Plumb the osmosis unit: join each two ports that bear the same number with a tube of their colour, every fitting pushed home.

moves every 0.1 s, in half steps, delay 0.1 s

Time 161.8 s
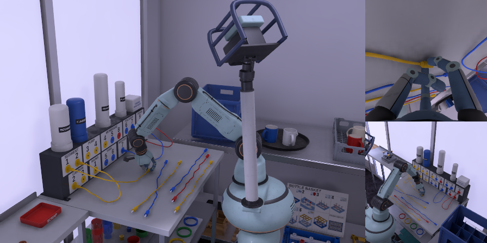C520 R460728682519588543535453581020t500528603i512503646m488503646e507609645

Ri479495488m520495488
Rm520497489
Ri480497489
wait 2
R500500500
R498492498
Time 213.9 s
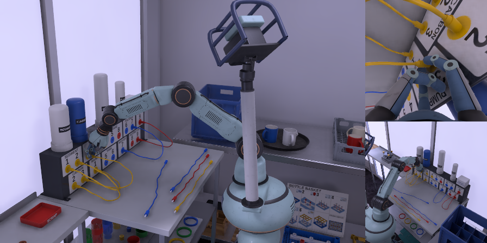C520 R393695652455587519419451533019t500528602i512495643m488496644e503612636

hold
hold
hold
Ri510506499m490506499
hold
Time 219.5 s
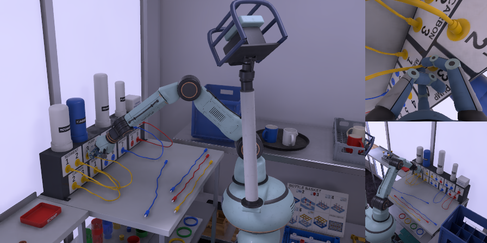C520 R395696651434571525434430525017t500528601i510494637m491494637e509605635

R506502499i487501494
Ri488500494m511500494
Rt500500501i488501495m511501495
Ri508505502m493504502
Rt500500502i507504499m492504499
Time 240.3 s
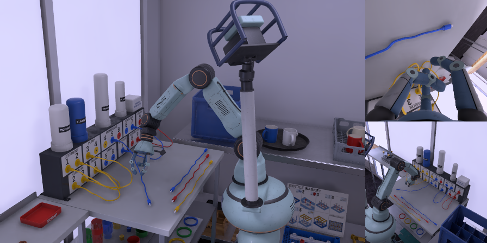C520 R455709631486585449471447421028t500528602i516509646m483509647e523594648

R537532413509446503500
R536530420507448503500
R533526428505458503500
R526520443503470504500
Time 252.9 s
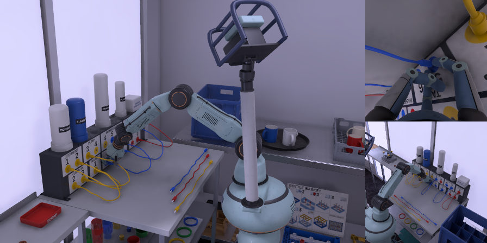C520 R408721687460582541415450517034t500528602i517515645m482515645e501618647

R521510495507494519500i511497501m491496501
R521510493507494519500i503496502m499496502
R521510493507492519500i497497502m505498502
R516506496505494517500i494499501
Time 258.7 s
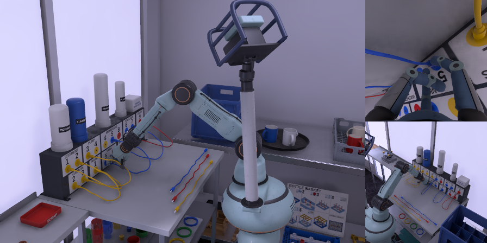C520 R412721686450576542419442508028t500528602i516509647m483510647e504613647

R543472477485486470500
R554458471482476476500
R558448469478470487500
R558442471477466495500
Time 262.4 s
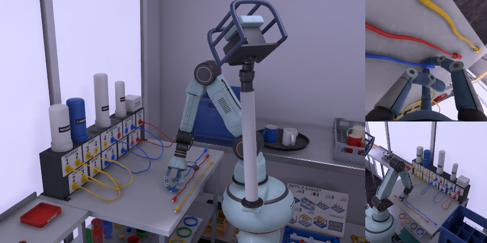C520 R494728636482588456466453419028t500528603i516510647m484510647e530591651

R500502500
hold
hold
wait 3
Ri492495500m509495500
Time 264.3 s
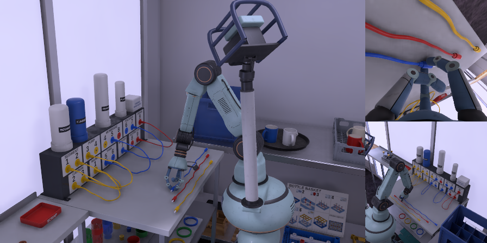C520 R494728636482588456466453419019t500528602i512502645m488502645e530591651

R500492502
R497478505500502500500
R489462508500506502500
R469448521503518506500
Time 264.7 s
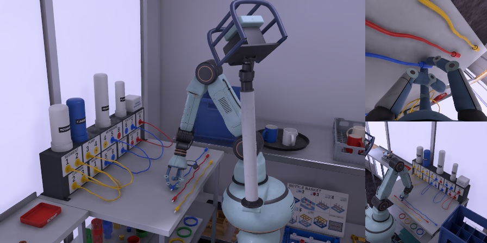C520 R494726637482588456466453419019t500528602i512501645m488502645e532589650

R447440538505532507500
R429446553507542509500
R416454561508548511500
R411460564510550511500
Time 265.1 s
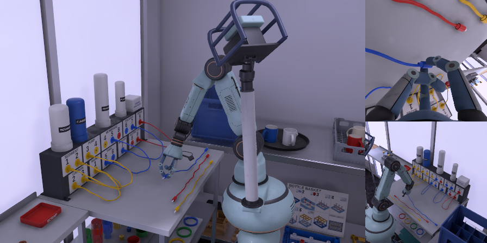C520 R483714645469588465451454426019t500528602i512501645m488502645e541583647

R411460566509548507500
R414462562508546499500
R416464559509546493500
R420466557511544494500
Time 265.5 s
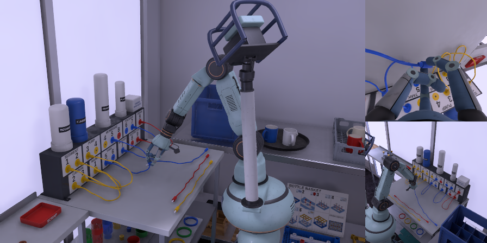C520 R463705660457589485429456445019t500528602i512501645m488502645e542583646

R419466555514542500500
R421472555516542502500
R420476557519544503500
R422492557519544505500
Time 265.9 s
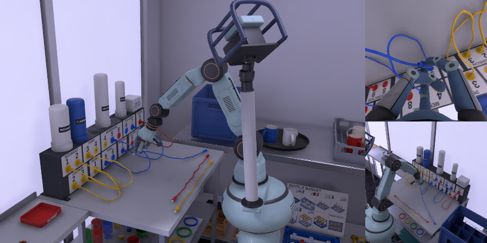C520 R446698673457590507414462466019t500528602i512501645m488502645e536586646

R431526549519542507500
R443558539519540507500
R453576534520542509500
R458586533518542509500
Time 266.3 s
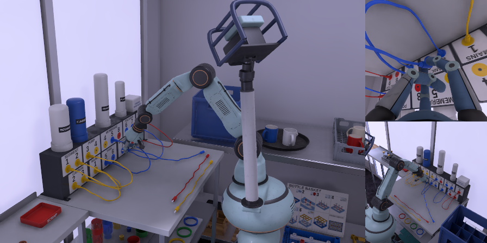C520 R431703684460586532408462489019t500528602i512501645m488502645e522595646

R461576536515536508500
R463558546510530502500
R470538545506518501500
R479522536
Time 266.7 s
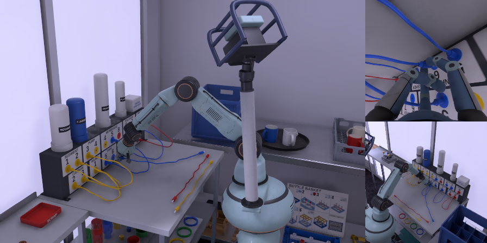C520 R422718693468580551410458510019t500528602i512501645m488502645e506611647

R491510522502502500500
R497504509
hold
hold
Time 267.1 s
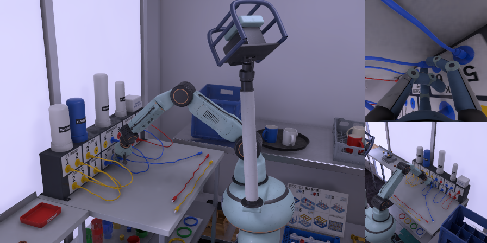C520 R419721699470579553410458512019t500528602i512501645m488502645e503616650

hold
R496500503500500502500
R491502507501500504500
R489502510501500504500
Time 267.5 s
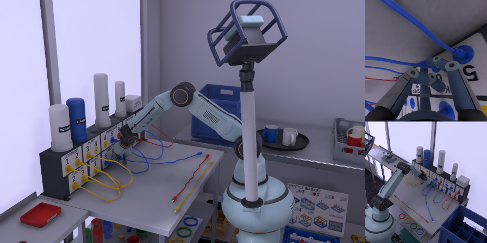C520 R418721699469579553411457512019t500528602i512501645m488502645e503616650

R489502510501502504500
R491502509
R494504511
R494502511
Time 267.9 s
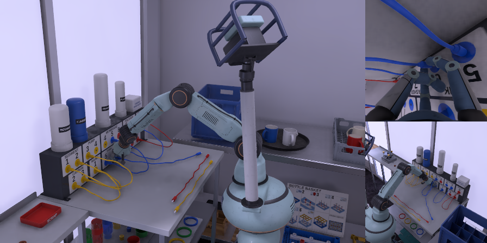C520 R416721701468578554412455513019t500528602i512501645m488502645e502618651

R493502509
R493500505
R494500501
hold
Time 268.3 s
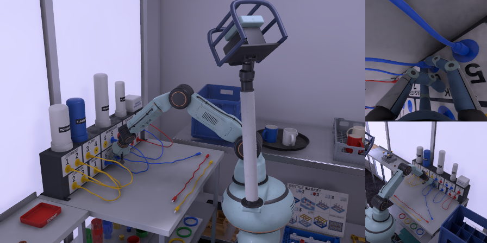C520 R415722703468578554412455513019t500528602i512499644m487501645e501619651

hold
R498500500
hold
hold
hold
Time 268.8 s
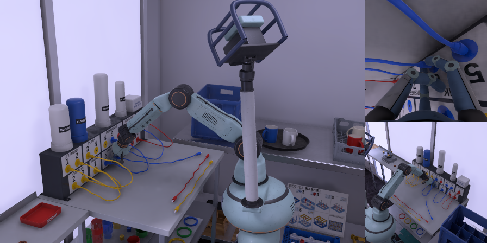C520 R415722703468578554412455513019t500528602i512499644m487501645e501619651

hold
R490502503502500500500
R483502505506500497500
R482504503517498493500
R486504500523498492500
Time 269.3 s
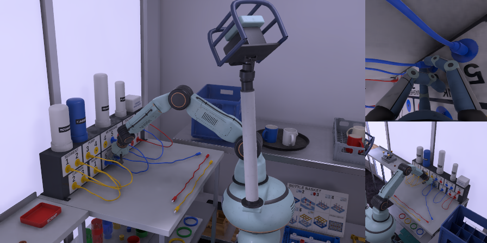C520 R413722703469577555411455512019t500528602i511497643m487499644e500621651

R492502499508500499500
R494500503488500504500
R497500505481500507500
R497502505481500507500
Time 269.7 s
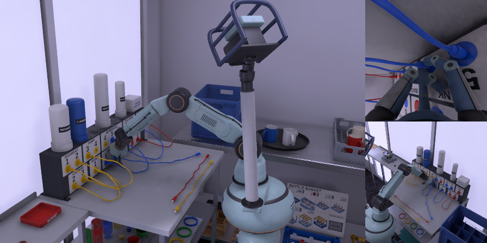C520 R412722703470575559410457509019t500528602i511496643m487498644e499622650

R494502501500500500500
R494502499521500493500
R494502499519498493500
hold
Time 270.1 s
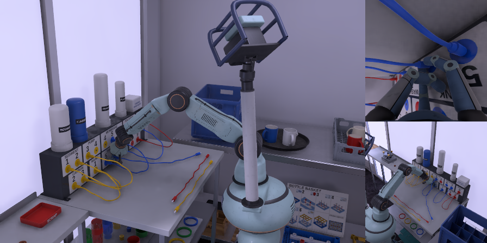C520 R412722703470575559410457510019t500528602i511496643m487498644e499623650

hold
hold
hold
Rt500500501i510506499m490506499
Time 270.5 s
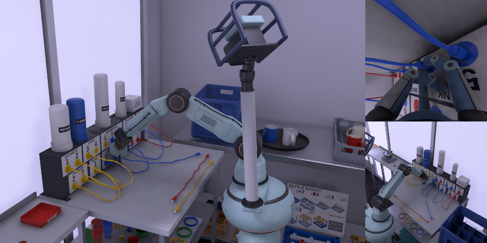C520 R412722703471573561410458508019t500528602i511496643m487498644e498623649

hold
Ri510506499m490506499
Rt500500498i512507500m488507499
Rt500498496i509506502m494504501
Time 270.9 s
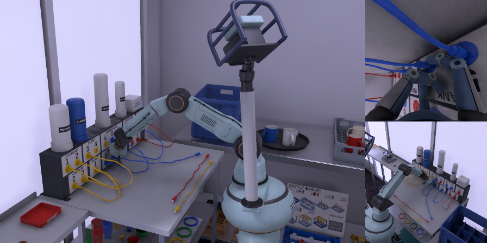C520 R412722704470573561410457508030t500528602i520501641m478503643e498623650

Ri512509504m496504502
Rt500499498i515512506m498504504
Rt500501502i514513506m499505505
Rt500502503i513514505m501504504
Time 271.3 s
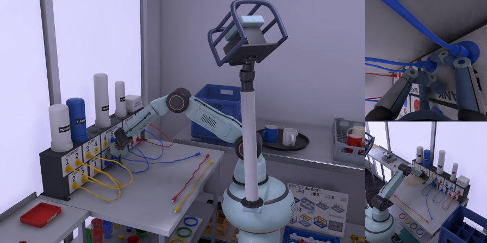C520 R412722704471573561410457508038t500526598i527505644m473506645e498623650

Rt500502503i511514504m503502502
Rt500501503i507513503m505500499
hold
R494504499500500502500t500500501i494499497m499498497
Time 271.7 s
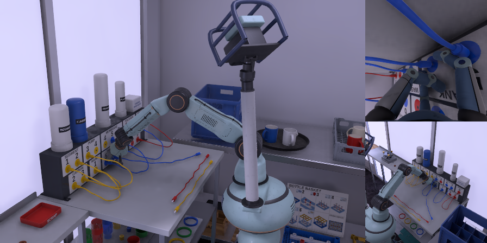C520 R413721704470574561410458507040t500529602i530507646m476507647e498623650

R502504498503496510500i493498496m494498497
R514506498508490515500i493499496m496498497
R526506496509488519500i494499496m499500499
R529504493507486521500i498499498
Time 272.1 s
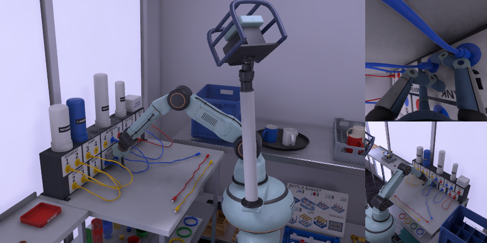C520 R414722704461568562413450501037t500529603i523506643m473505643e500620650

R527506494507486519500i500502502m503503502
R522504497506488515500i501504504m504505503
R510502498503492508500i500505504m504505503
R502500500i500504503
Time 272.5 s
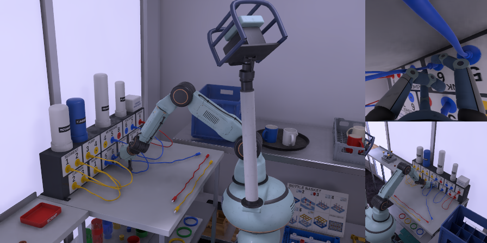C520 R419723702448560561420440490036t500529603i522508644m476509646e503616651

R500500500i499503502m502502501
hold
Ri491497501m509497500
Ri485492493m515492494
Ri484491492m516491492
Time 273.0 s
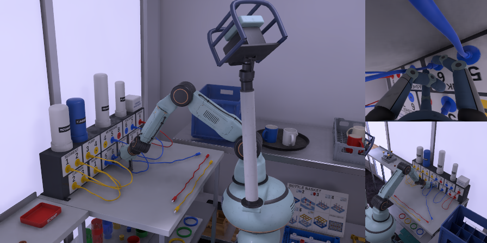C520 R419723702447560560421440490031t500528603i518511647m481511647e503616651

Ri484491491m516491491
Ri485493490m515492490
Ri484494490m515493490
Ri484496490m516495490
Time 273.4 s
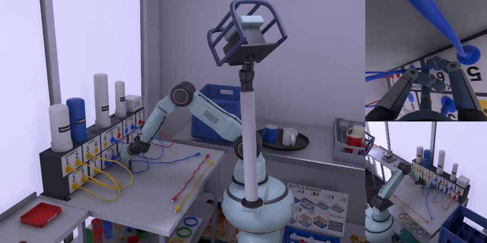C520 R419723702447560560421440490016t500528603i509503642m490503642e503616651

Rt500500498
hold
Rt500499498
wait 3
R496498499
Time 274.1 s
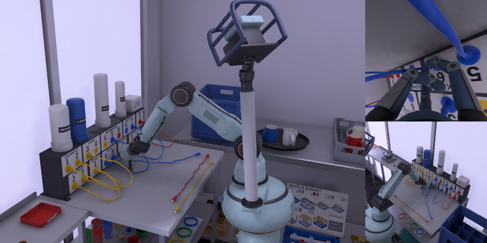C520 R419723702447560560421440490015t500528600i509502641m490503642e503616651

R488496500
R482496503
R477498508
R471498510i485502493m515501493
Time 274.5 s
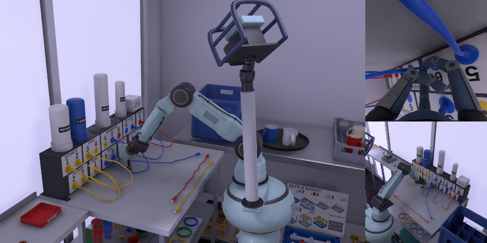C520 R417722703447560560420440490015t500527600i509496639m490497640e503617651

R467498511t500500499i486505495m515505495
R463498512500500502500i488505496m513505495
R461498512
R469498511t500500501m513508498
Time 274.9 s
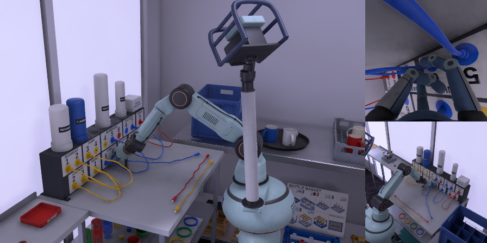C520 R413722703448560560420440490022t500527599i509488634m491488635e501619651

hold
hold
hold
R491502507
R505502503
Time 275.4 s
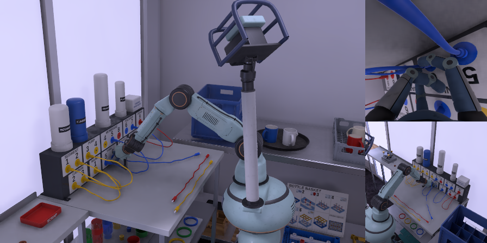C520 R413722704448560561420440491025t500527601i510485633m491485634e501620651

R514504500
R518504497t500500499
R514502498i487503495m513503495
hold
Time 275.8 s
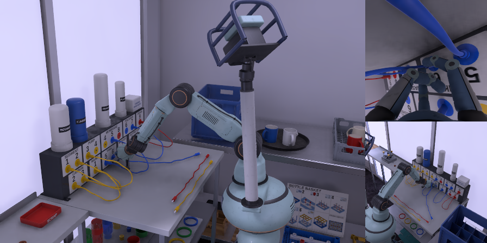C520 R416723703447560560421440490016t500527600i510496639m491496640e502617651

Ri488500494m512500494
Rt500501501i488501495m512501495
Rt500501502i508505502m493504502
Ri508504499m492504499
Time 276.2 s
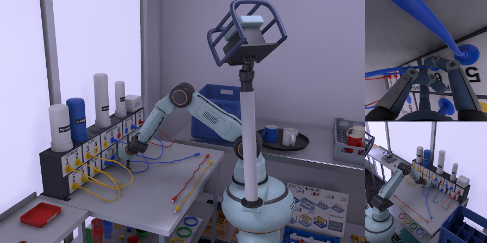C520 R417723703447559560421440490015t500528600i510498640m491498641e502617651

Rt500500502i508503499m492503499
Ri509505500m491505500
Rt500500499i504507505m494506505
Rt500500497i498505504m500506504
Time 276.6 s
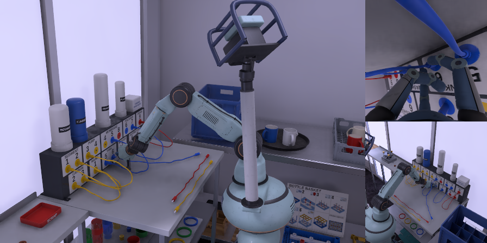C520 R417723703447560560421440490026t500528602i519502640m484502640e502617651

Rt500500498i494503503m503504503
Ri496502503m503502503
Rm501501502
Rt500500501
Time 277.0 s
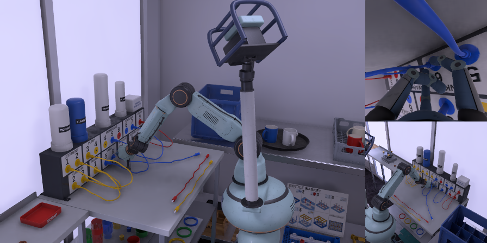C520 R417723703447560560421440490027t500528600i517508644m483508645e502617651

Rt500500502i500501501
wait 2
R517480477498504500500t500500501
R537456454496510501500
R552434433492524501500
